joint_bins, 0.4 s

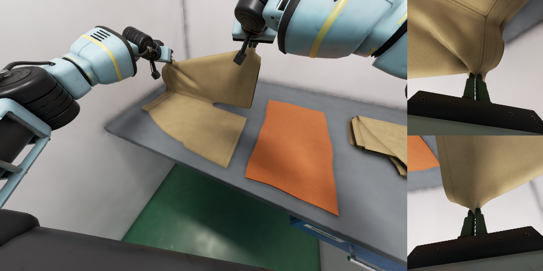R joints 142 9 -98 64 55 -73 72, 766 -77 1100, 83 -17 -53, 19 98 -1, 4. L joints 125 24 -88 42 -107 38 -161, 868 267 994, 84 -10 -53, 12 99 1, 4. Torso joints 331. Base. Head 8 48. Camera 217 11 1230, 66 9 -74, 14 -99 0

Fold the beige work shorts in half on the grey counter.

126 132 127 141 124 124 138 0 127 133 126 138 123 127 136 0 128 128 128 128 128 128
